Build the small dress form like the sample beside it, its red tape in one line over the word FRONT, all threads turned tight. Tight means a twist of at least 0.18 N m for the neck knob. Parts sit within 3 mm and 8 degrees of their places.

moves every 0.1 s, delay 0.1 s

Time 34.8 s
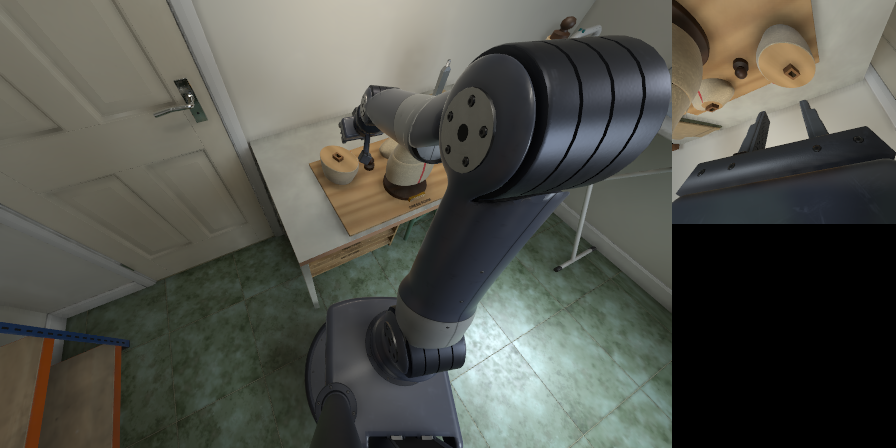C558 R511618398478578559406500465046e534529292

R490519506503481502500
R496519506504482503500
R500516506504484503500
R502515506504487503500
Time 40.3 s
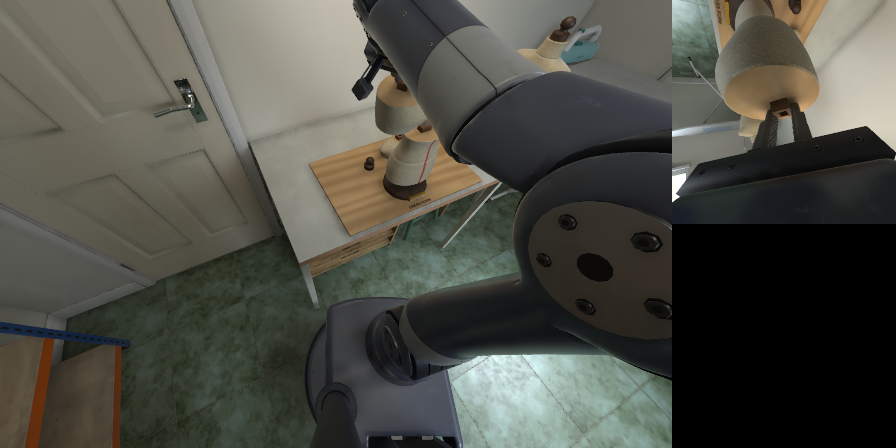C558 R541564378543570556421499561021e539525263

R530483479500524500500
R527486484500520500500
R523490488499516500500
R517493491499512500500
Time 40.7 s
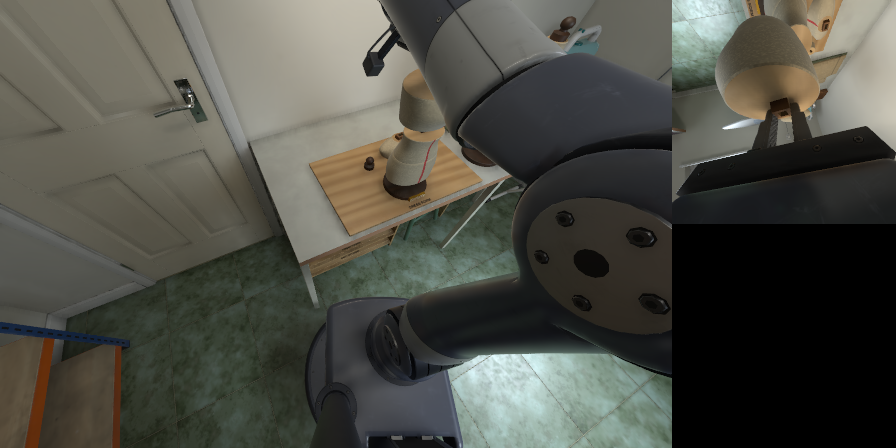C558 R553557369559570539446499584021e538525265

R512494494500508500500
R508496497500505500500
R504498498500503500500
R502499499
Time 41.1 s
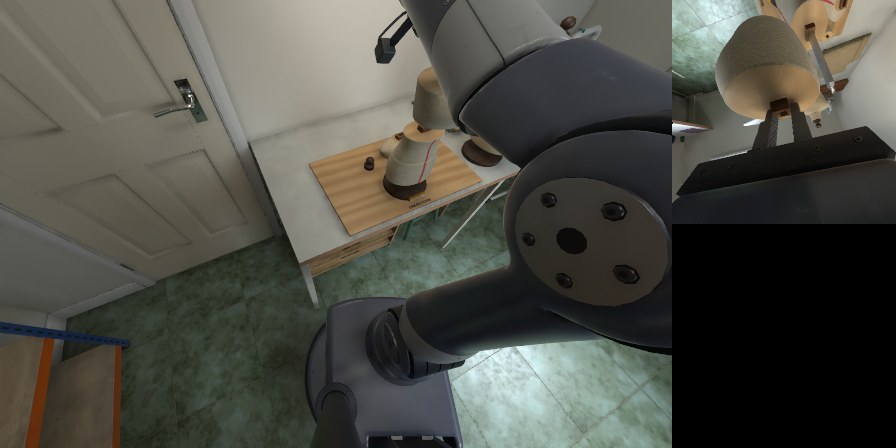C558 R557555367563571532455499590021e538525266

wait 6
R500500500
hold
hold
hold
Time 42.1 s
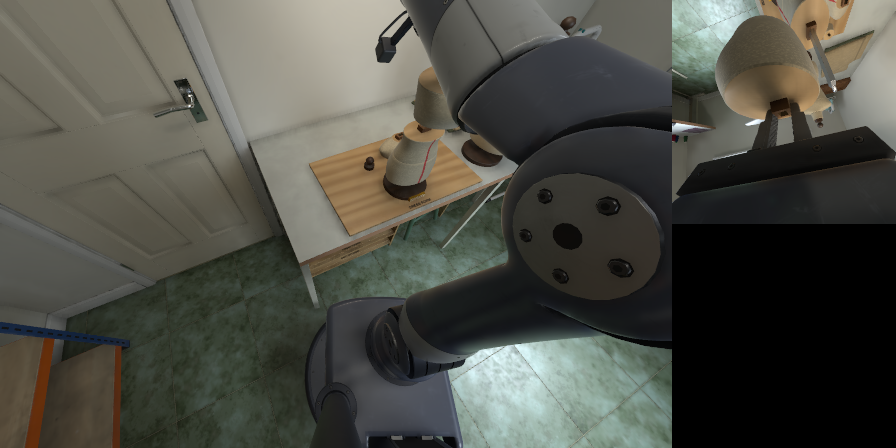C558 R558555367563571532456499590021e538525266

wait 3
R502493504
R503485510
R505478516
R506473521
R507473525500500499500
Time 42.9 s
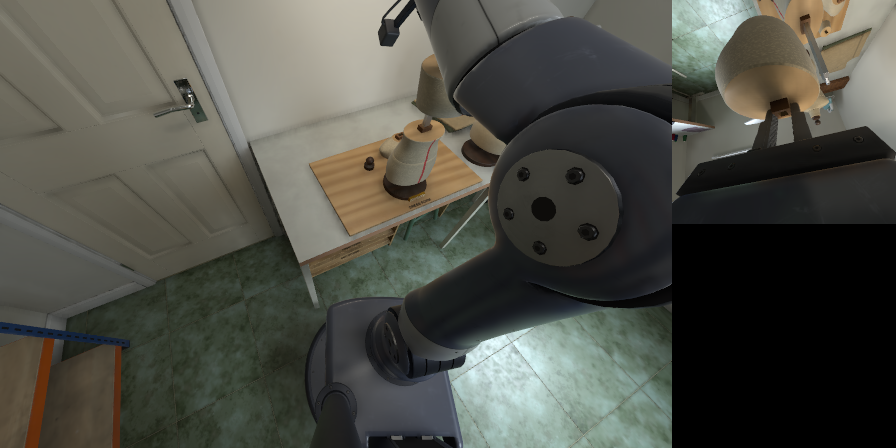C558 R559548373563571531456500590021e536525274

R508475527
R508481530
R508487533
R508495536
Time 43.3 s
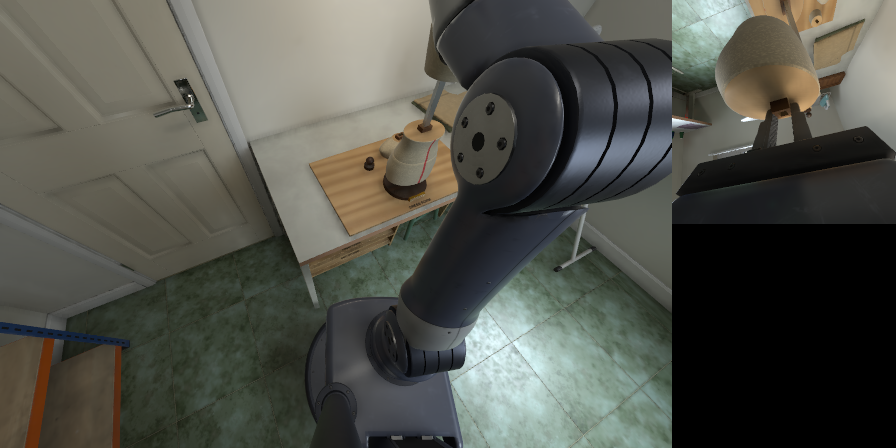C558 R562539385563571531456500590021e535529291

R508502534
R506509523
R503513510
R501513502
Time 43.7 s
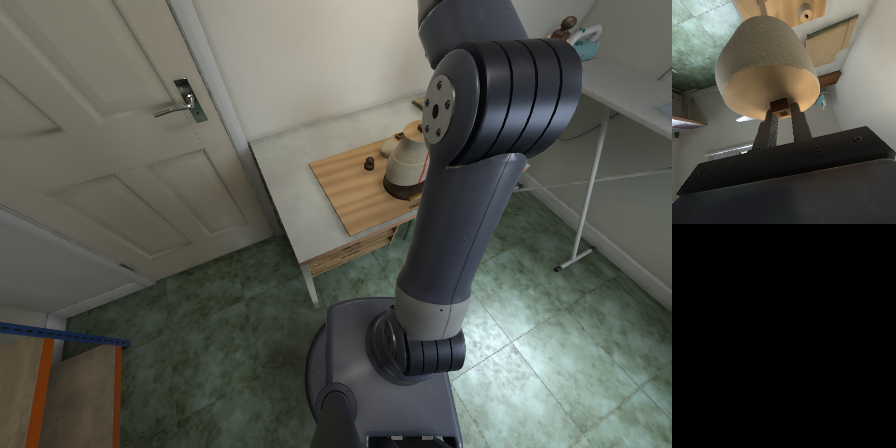C558 R565541398564570531456500590021e534533301

R500511499
R500505498
hold
R500499499
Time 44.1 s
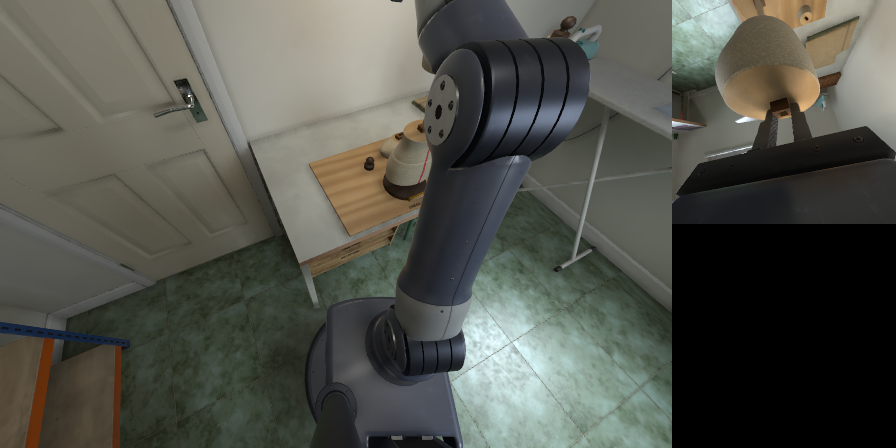C558 R565545398564570531456500590021e535532300

hold
R500500499
R500501499499500500500
R500503499
R501504499
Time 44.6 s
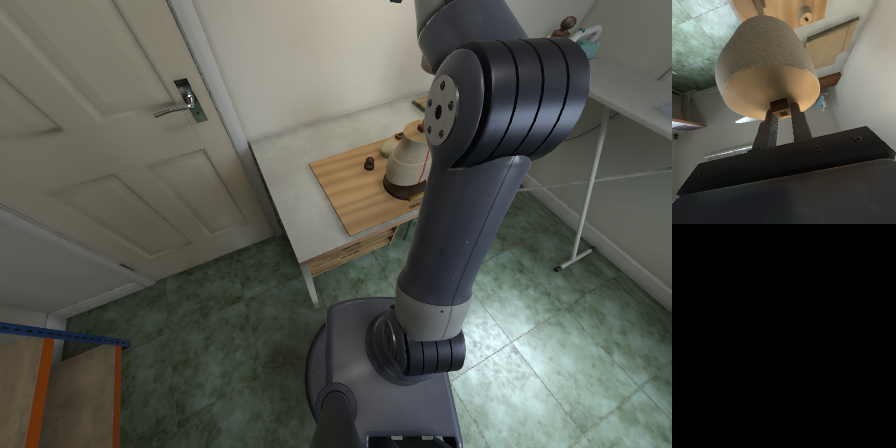C558 R565545398564571531456500590021e534533300

R501503499
R500503499
R500504499
R500504499
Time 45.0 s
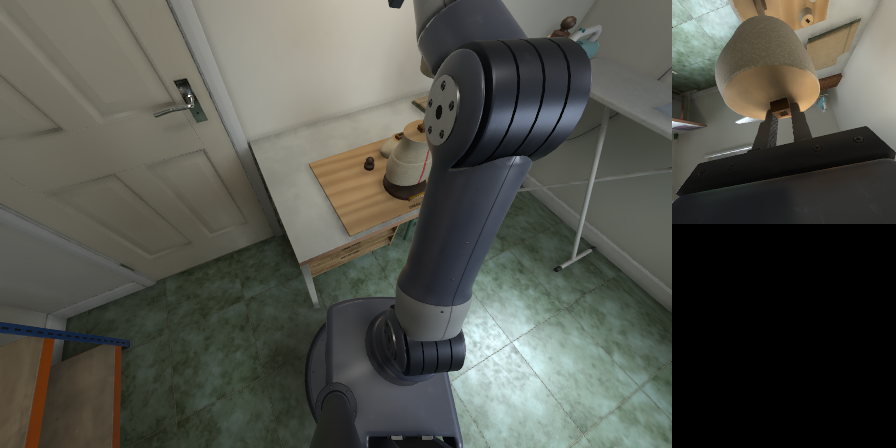C558 R565548398564571531456501590021e534532300

R501504499
R501504499
R501504498
R500504498
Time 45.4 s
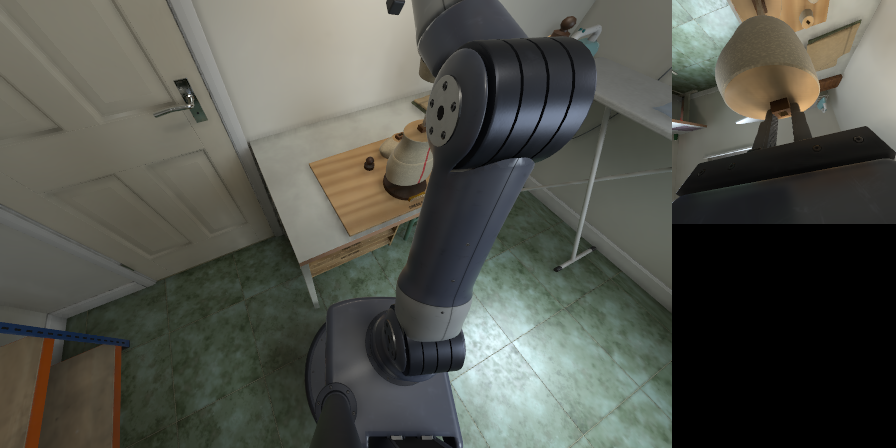C558 R565550398564571531456501590021e535532299

R500503499
R500502499
hold
hold
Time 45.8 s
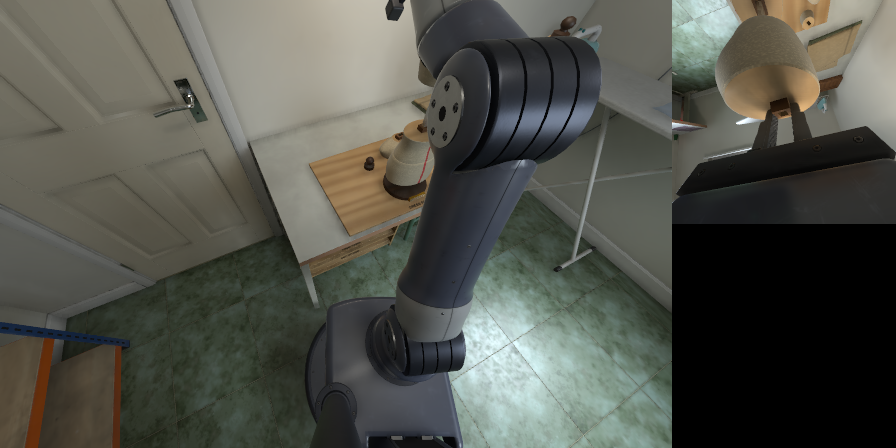C558 R565551398564570531456501590021e535532298

R500502499
R500514499
R500528499
R501540499
